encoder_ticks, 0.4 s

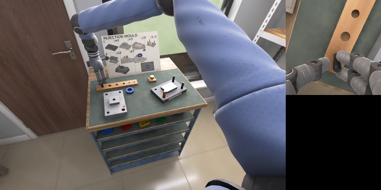R joints 108 9 -119 76 -70 23 -39, 891 15 77, -1 0 -100, -97 -26 1, 9, tips 0 -17 176, 15 15 178, -15 14 178. Torso joints 657. Camera 137 -29 617, 69 -23 -69, -31 -95 0
3275,2155,699,2913,1257,2311,1606,9,0,-17,176,15,15,178,-15,14,178,657

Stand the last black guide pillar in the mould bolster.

3270,2157,699,2916,1261,2304,1608,0,0,-11,177,15,7,178,-15,7,178,657
